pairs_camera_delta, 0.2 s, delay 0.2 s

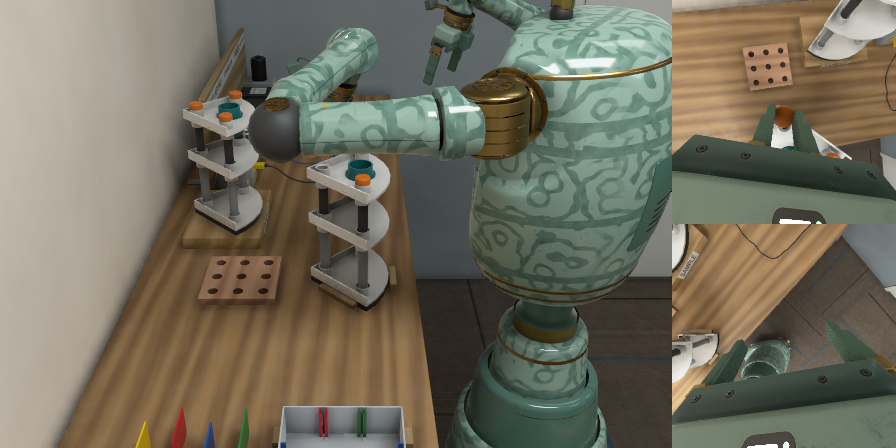R 247 -358 1704, -20 77 60, 57 -41 71, 110. L -48 -153 1392, -37 73 58, 38 -45 81, 24. Base. Camera 850, -2 -88 -48

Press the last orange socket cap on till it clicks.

R: position x=+0 y=+0 z=+0 | L: position x=+21 y=-5 z=+1 rotation rx=-0.2 ry=+0.2 rz=-0.3 grip=-24 | base forward=+0 left=+0 turn_left=+0.0
